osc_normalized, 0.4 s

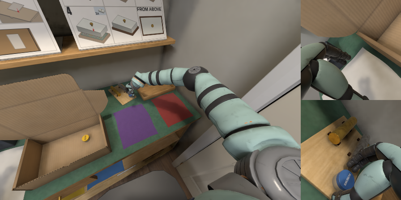R 666 -92 32, 0 0 -100, 91 41 0, 47, tips 12 9 104, 18 69 105, 4 69 105. L 346 441 119, 0 0 -100, -100 0 0, 81, tips 13 10 103, 18 -89 104, 3 -89 105. Base. Head -20 40. Camera 151 -28 543, 61 -26 -74, -34 -94 5

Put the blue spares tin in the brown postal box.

[0.001, 0.000, -0.036, 0.000, 0.000, 0.000, -0.08, 0.000, 0.026, 0.000, 0.000, -0.020, 0.000, 0.000, -0.021, 0.000, 0.000, 0.000, 0.000, 0.000, 0.000, 0.000, -1.00, 0.000, 0.000, 0.000, 0.000, 0.000, 0.000, 0.000, 0.000, 0.000, 0.000, 0.000, 0.000, 0.000, 0.000]
